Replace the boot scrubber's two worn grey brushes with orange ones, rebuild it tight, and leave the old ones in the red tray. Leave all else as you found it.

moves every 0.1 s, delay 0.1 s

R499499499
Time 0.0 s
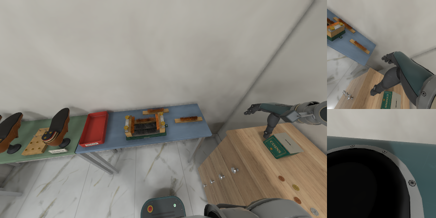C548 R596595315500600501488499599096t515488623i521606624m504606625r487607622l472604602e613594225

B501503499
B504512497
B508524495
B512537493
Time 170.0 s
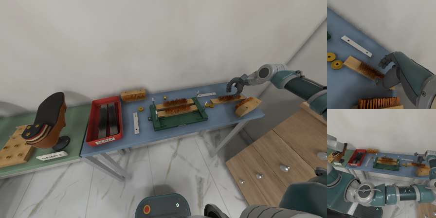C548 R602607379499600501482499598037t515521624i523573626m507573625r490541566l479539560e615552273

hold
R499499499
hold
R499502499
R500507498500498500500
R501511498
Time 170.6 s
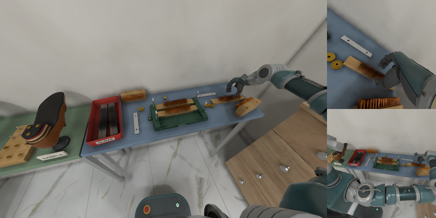C548 R602607379500600501482499598037t515521624i523573626m507573625r490541566l479539560e615552273

R500513498
R499510499
hold
hold
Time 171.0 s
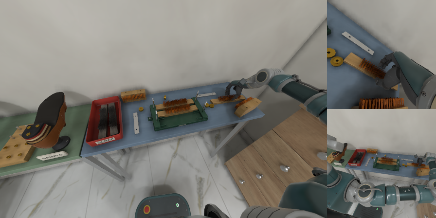C548 R602612378500600501480499598037t515521624i523573626m507573625r490541566l479539560e615553273

hold
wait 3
R498498499
hold
hold
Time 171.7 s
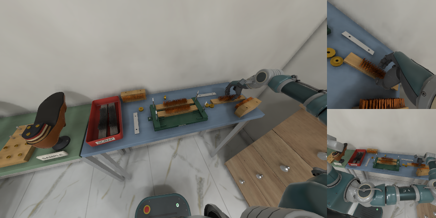C548 R602612379500600501480499598037t515521624i523573626m507573625r490541566l479539560e615553273

hold
Rt500505501i500494500m500494500
Rt500510501i500488500m500489500
Rt500502500i500498500m500499500
Rt501508498i500496499m500497499r500500499l500500498
Rt501516495i499494497m499494497r500500497l501500497
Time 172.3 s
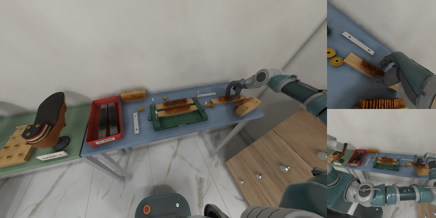C548 R602612379500600501480499598027t515525625i524567626m507567625r490541566l479539560e615553273

Rt502519494i499490497m499491496
Rr500500497l501501497
Rt502518495i499490497m500491497r500500497
Rl500500498
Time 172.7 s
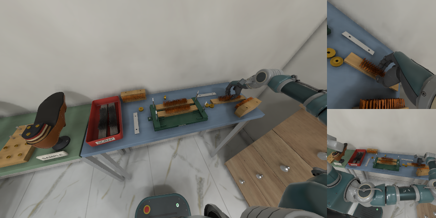C548 R602612379500600501480499598023t515528624i524566625m506566624r490540562l479540556e615553273

R500499498t501518495r500500497l500500498
hold
Rr500501497l500501498
R498492499
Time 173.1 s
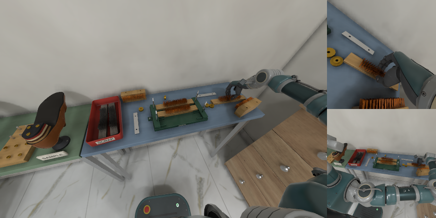C548 R602612378500600501480499598023t515528624i524566625m506566625r490540559l479540554e615553273

R498479499
R494463497r500501498l500501498
R486449493501499500500
R475445487502499500500e504489489
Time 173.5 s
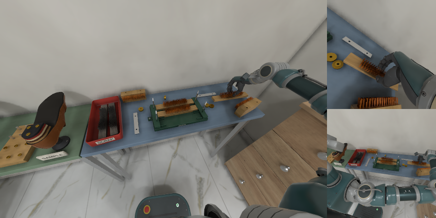C548 R601602378500600501480499598023t515528624i524566625m506566625r490542557l478541552e615552272

R465449481503499500500e505490487
R455458477503499500500e504493489
R449466474503499500500e504496489
R445474472504499500500
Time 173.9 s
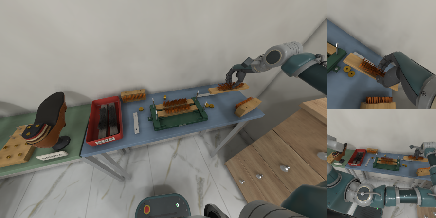C548 R586582370500600506479494598023t515528624i524566625m506566625r490542556l478541551e617548267

R444480471504499500500
R443485470504499499500
R442489470504499499500
R441492470504499500500
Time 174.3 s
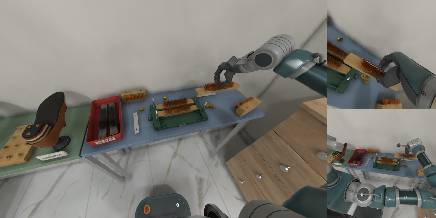C548 R563575358501599512477488597023t515528624i524566625m506566625r490542556l478541551e618547265

R440496470503499500500e494492514
R441499469503499500500e491488518
R441502469504499500500e487487523
R444506471504499500500e485489527
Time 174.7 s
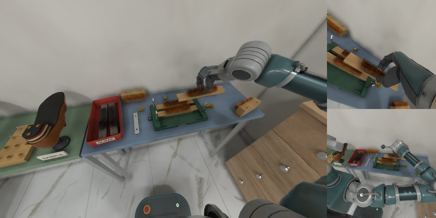C548 R539574346501598517476483596023t515528624i524566625m506566625r490542556l478541551e616544271

R450511474503499500500e482490529
R464517481502499500500
R481525489
R494532496
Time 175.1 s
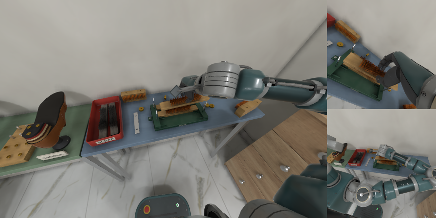C548 R521580337501598522475479595023t515528624i524566625m506566625r490542556l478541551e609539282

R499536498
R500536499
R499534498
R499525498
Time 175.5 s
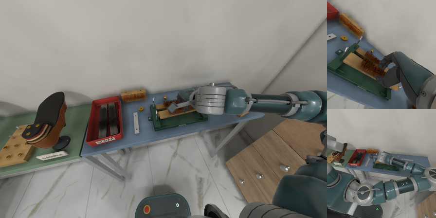C548 R521594337501598521475480595023t515528624i524566625m506566625r490542556l478541551e608545285

R499512498501500500500
hold
hold
hold
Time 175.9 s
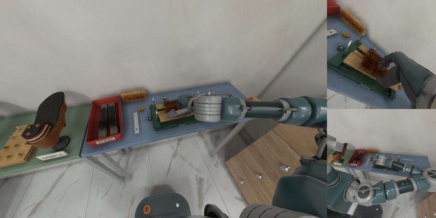C548 R521599337501598522475479594023t515528624i524566625m506566625r490542556l478541551e608549285

R499501500501501500500
R499503499501501499500e500499501
R499506498501501499500e500501501
R499506499t503518495r500501500e500502500
R498506499e499502501
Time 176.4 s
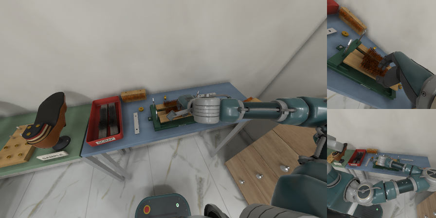C548 R521601337502597523476478595023t515528624i524566625m506566625r490542556l478541551e607549286

R497503499500500501500
R498505499499500503500
R501508499499500505500
R502507498499500504500
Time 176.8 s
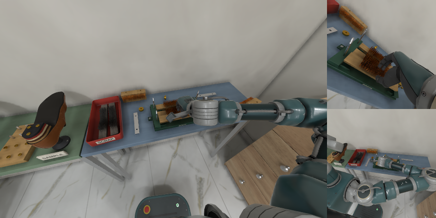C548 R520603337500597523477478595023t515528624i524566625m506566625r490543556l478541551e607550286

R501505497
R500503495499500501500
R500502494498500500500
R500501498494500499500
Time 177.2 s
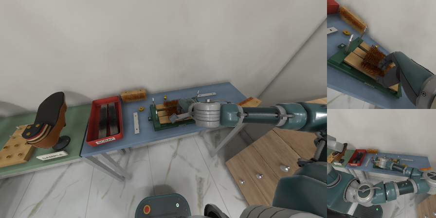C548 R521606336496598521478479595023t516528624i524566625m506566625r490543556l478541551e609551284

R499502503490500497500
R498502506488500497500
R497501505489500498500
R498500503493500499500
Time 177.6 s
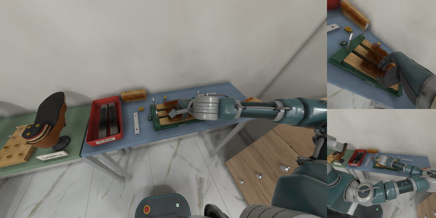C548 R521607336499600509477491597023t515528624i524566625m507566625r490543556l478541551e607549286

hold
hold
hold
hold
hold
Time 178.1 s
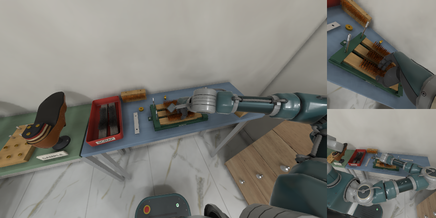C548 R521608337500600503477497597023t515528624i524566625m507566625r490543556l478541551e606549288

R500500499
hold
R500500499
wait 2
R499500499t500509498i499495499m500495498
Rt500499500i500499500m500499500
Ri500501500m500501500
Rt500499500i500502500m500502500
Rt500499500i500502500m500502500
